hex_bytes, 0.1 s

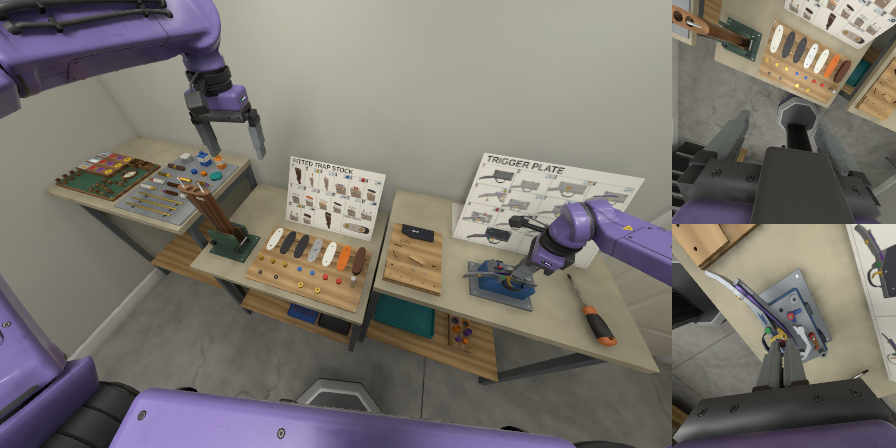R 498 547 292, 0 100 0, 62 0 79, 8. L -215 273 440, 0 100 0, 100 0 -9, 94. Base. Camera 1530, 0 77 64, 100 0 0

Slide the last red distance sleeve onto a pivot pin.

7F8800841800800800FFD800800800800800800000800800800
